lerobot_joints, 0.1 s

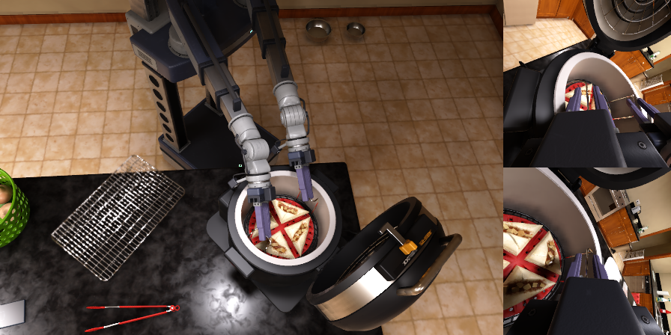R joints 25 91 71 -24 -35 -25, 715 -539 235, 65 -55 -52, -7 -73 68, 22. L joints -39 120 143 -6 -31 54, 734 -364 235, 70 -49 -52, -8 -77 63, 22. Torso joints 800. Camera 885 -857 1299, -28 38 -88, 76 65 4
{"right_j1.pos": 24.9, "right_j2.pos": 91.2, "right_j3.pos": 70.8, "right_j4.pos": -23.8, "right_j5.pos": -34.6, "right_j6.pos": -24.9, "right_grip.pos": 27, "left_j1.pos": -38.8, "left_j2.pos": 120.2, "left_j3.pos": 142.9, "left_j4.pos": -6.1, "left_j5.pos": -31.4, "left_j6.pos": 54.5, "left_grip.pos": 28, "t1.pos": 800.0}

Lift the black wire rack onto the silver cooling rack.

{"right_j1.pos": 25.1, "right_j2.pos": 92.0, "right_j3.pos": 71.6, "right_j4.pos": -22.8, "right_j5.pos": -34.7, "right_j6.pos": -26.0, "right_grip.pos": 27, "left_j1.pos": -38.8, "left_j2.pos": 122.0, "left_j3.pos": 144.7, "left_j4.pos": -5.7, "left_j5.pos": -32.1, "left_j6.pos": 54.3, "left_grip.pos": 28, "t1.pos": 800.0}
